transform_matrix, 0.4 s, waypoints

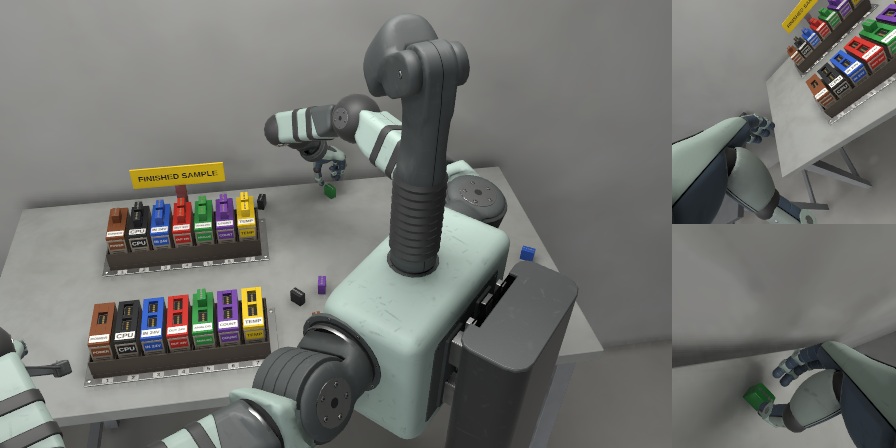R 548 -470 903, 1 -1 -100, -24 -97 0, 29, tips 12 19 104, 20 60 106, 5 60 105, -8 34 55. L 454 379 1073, 0 0 -100, -87 50 -1, 81, tips 13 27 93, 18 -105 93, 4 -106 95, -11 -106 91. Base. Camera -253 590 1873, 45 -62 -64, -81 -59 0
right matrix: 0.970 -0.244 0.014 0.548 -0.244 -0.970 -0.006 -0.470 0.015 0.003 -1.000 0.903; gripper: 0.029; thumb: 0.012 0.019 0.104; index: 0.020 0.060 0.106; middle: 0.005 0.060 0.105; ring: -0.008 0.034 0.055
left matrix: -0.499 -0.867 0.004 0.454 -0.867 0.499 -0.004 0.379 0.001 -0.006 -1.000 1.073; gripper: 0.081; thumb: 0.013 0.027 0.093; index: 0.018 -0.105 0.093; middle: 0.004 -0.106 0.095; ring: -0.011 -0.106 0.091
base: 0.000 0.000 0.000

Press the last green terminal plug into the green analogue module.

right matrix: 0.972 -0.236 0.013 0.542 -0.236 -0.972 -0.007 -0.472 0.014 0.004 -1.000 0.875; gripper: 0.015; thumb: 0.012 0.025 0.104; index: 0.020 0.051 0.106; middle: 0.005 0.051 0.106
left matrix: -0.499 -0.867 0.004 0.454 -0.867 0.499 -0.003 0.379 0.001 -0.005 -1.000 1.073; thumb: 0.013 0.027 0.092; index: 0.018 -0.106 0.093
